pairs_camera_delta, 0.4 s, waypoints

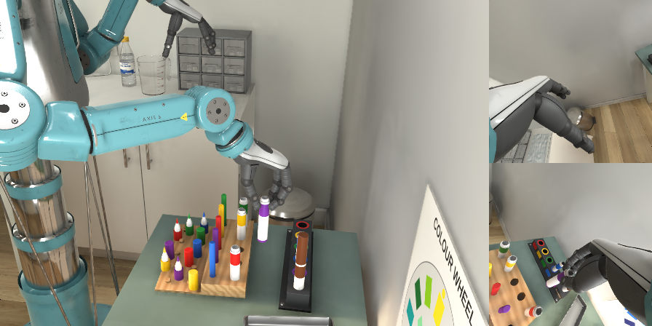R 35 70 859, -1 89 45, 95 -13 28, 10, tips 16 35 124, 24 60 125, 7 60 125. L -140 -281 1191, -2 89 45, -94 14 -30, 96, tips 15 12 123, 21 -106 124, 4 -106 125. Base. Camera 630, 2 -89 -45

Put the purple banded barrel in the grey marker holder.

R: position x=+66 y=+39 z=-1 rotation rx=+0.0 ry=+4.8 rz=+2.7 grip=-10 thumb thumb_x=+1 thumb_y=+19 thumb_z=-7 index index_x=-2 index_y=-9 index_z=-3 middle middle_x=-1 middle_y=-9 middle_z=-4 | L: position x=+0 y=+0 z=+0 | base forward=+0 left=+0 turn_left=+0.0
